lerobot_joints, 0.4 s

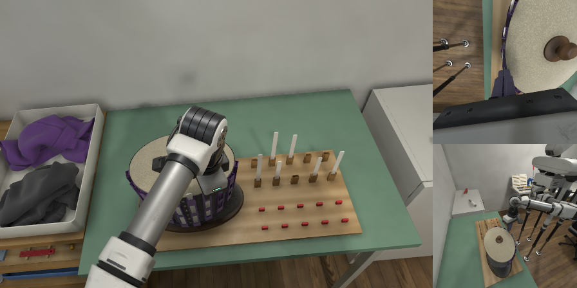R joints -91 98 79 119 82 94 42, 614 221 243, 7 5 -100, 94 33 9, 1. Torso joints 685. Base. Camera 258 189 868, 61 0 -79, -7 -100 -6
{"j1.pos": -90.7, "j2.pos": 97.7, "j3.pos": 78.7, "j4.pos": 118.9, "j5.pos": 82.3, "j6.pos": 93.8, "j7.pos": 41.6, "grip.pos": 1, "t1.pos": 685.1, "forward.pos": 0.0, "left.pos": 0.0, "turn_left.pos": 0.0}

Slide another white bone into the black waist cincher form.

{"j1.pos": -90.8, "j2.pos": 97.1, "j3.pos": 79.5, "j4.pos": 119.2, "j5.pos": 82.9, "j6.pos": 93.2, "j7.pos": 41.6, "grip.pos": 14, "t1.pos": 684.9, "forward.pos": 0.0, "left.pos": 0.0, "turn_left.pos": 0.0}
